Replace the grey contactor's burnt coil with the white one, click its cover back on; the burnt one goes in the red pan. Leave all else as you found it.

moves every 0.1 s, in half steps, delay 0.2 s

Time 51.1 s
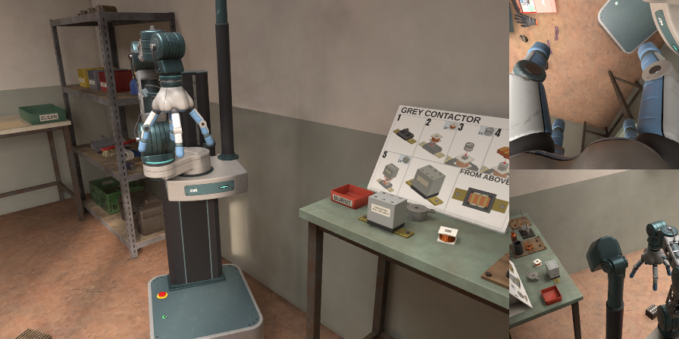C519 R447571522500600500597500525160t500407658i593500658m500593658r407500658e418515586

hold
B503500500
B509500499
B518500499
B528500498
B536500497
B544500496
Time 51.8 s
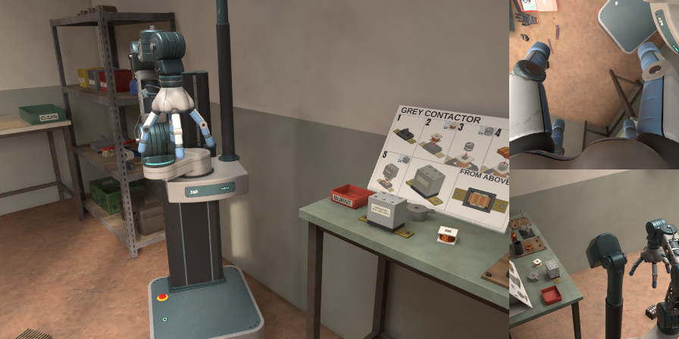C519 R449571515500600500597500525160t500407658i593500658m500593658r407500658e419515579

B551500496
B556500496
B561500495
B565499494
B567499494
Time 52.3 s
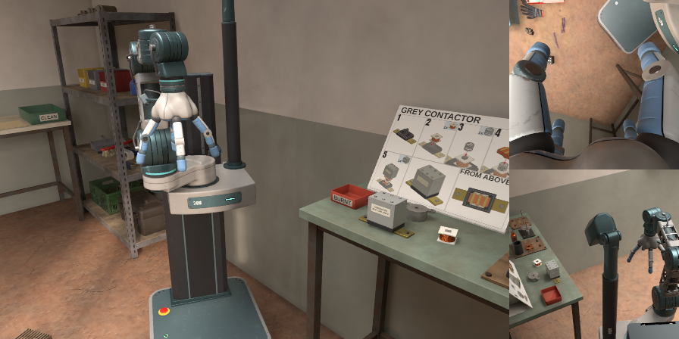C519 R455571486500600500597500523160t500407658i593500658m500593658r407500658e426515551

B567500496
B566500497
B565500495
B562500495
B558500495
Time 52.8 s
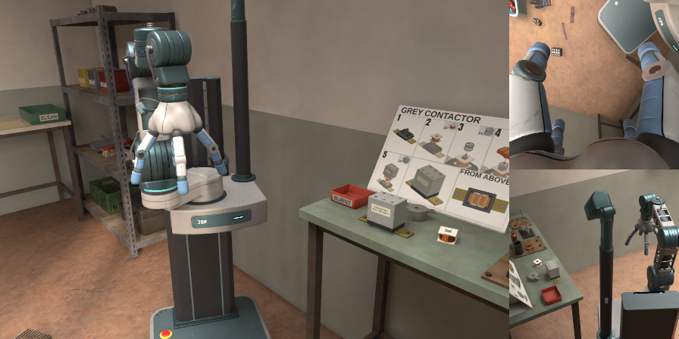C519 R461571450500600500598500521160t500407658i593500658m500593658r407500658e433515515

B552500495
B546500496
B538500498
B530500498
B521500498
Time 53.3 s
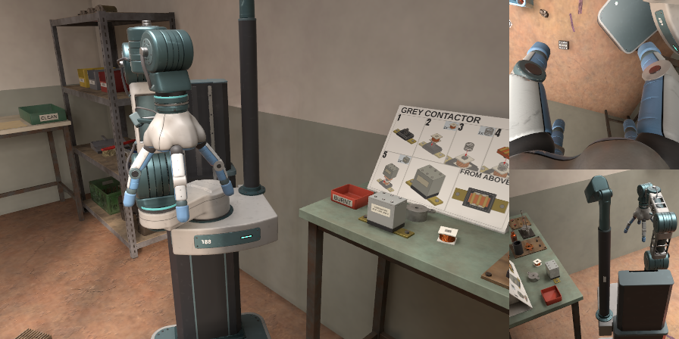C519 R465572423500600500598500520160t500407658i593500658m500593658r407500658e439515489

B512500499
hold
hold
R516500510500498500500t500503500i497500500m500497500r503500500 B500500500
R538504521500496500500t500512500i488500500m500488500r512500500e510506512
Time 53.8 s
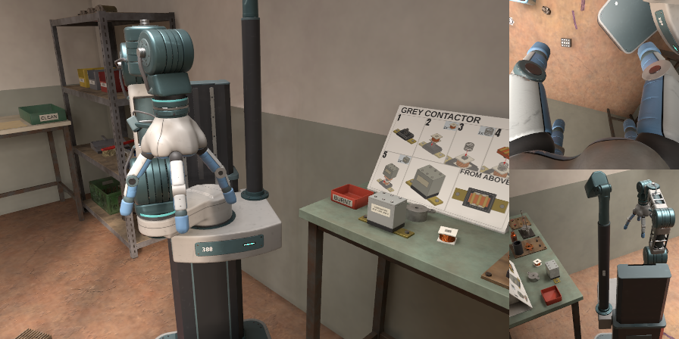C519 R466571417500600500598500520160t500407658i593500658m500593658r407500658e440515483

R563506536500494500500e513510516
R582506550500492500500t500511499i489500499m500489499r511500499e505510506
R590506553500490500500t500511499i490500499m500490499r510500499e498510491
R594510552500490500500t500512500i489500500m500489500r511500500e500508482
R597512553500490500500t500513500i488500500m500488500r512500500e507506477
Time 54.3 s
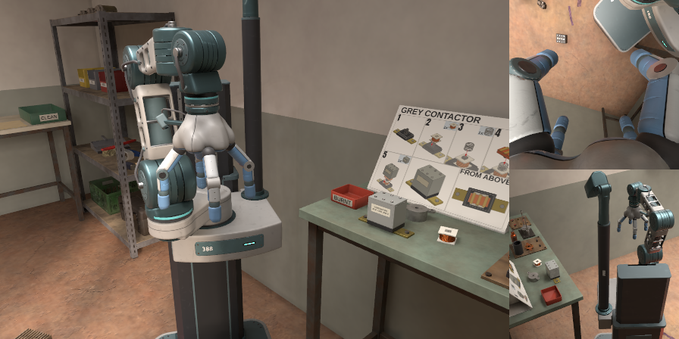C519 R483572427500600500597500525136t500423657i578500657m500578657r422500657e441517485

R595512554500490500500t500513500i488500500m500488500r512500500e514502470
R594512552500490500500t500505500i488500500m500488500r512500500e526502471
R595514554502490499500t500505500i495500500m500495500r505500500e536504471
R598514554500490500500i495500500m500495500r505500500e536494455
R595512554500490500500t500507500i493500500m500493500r507500500e544488449
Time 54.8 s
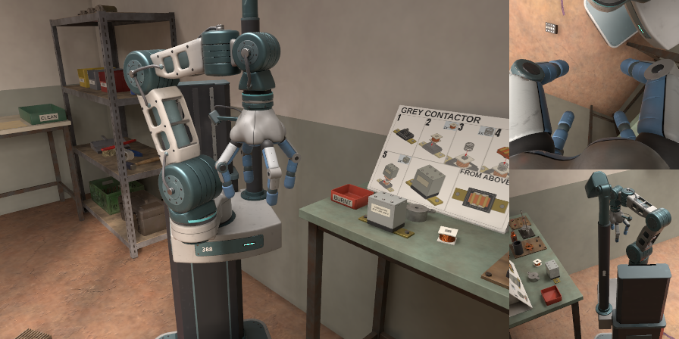C519 R508574441500600500594500534105t500438657i562500658m500562658r438500658e447519479

R593510554500490500500t500501500i498500500m500498500r503500500e557488462
R594506555499490498500
R594506555499490498500
R591504555502490499500i501500500m500501500r499500500
R594504555502490499500
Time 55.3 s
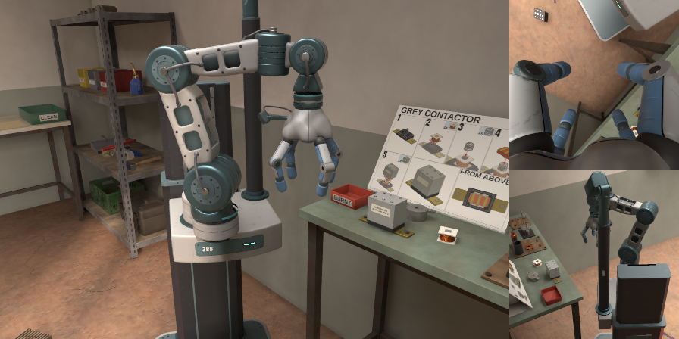C519 R534577455499600499591501542099t500441657i559500658m500559658r442500657e463516469

R594506555500490497500
R594508555499490498500
R593508554500490500500
R594508555502490499500
R593510554500490497500
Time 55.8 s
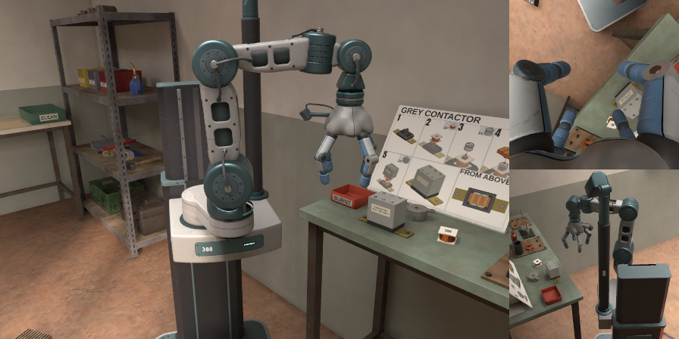C519 R559578470499600500587501550100t500440657i559500658m500559658r441500657e487514470

R593506554500490497500
R593502554500490497500
R586502549500490497500
R573504542500492497500
R550516529
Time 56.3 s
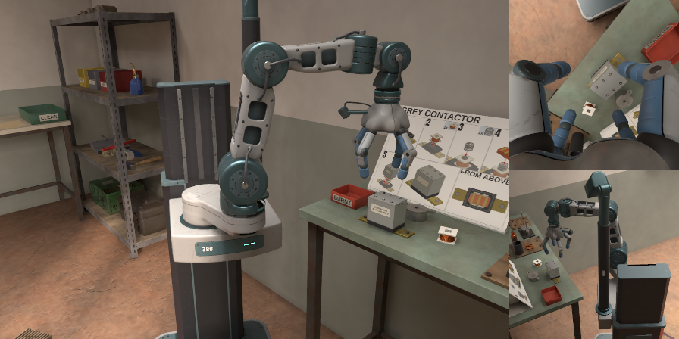C519 R584580484499600500582501558100t500440657i559500658m500559658r441500657e512517476

R527530517500498500500
R509532505
R503524500
R499512498
hold
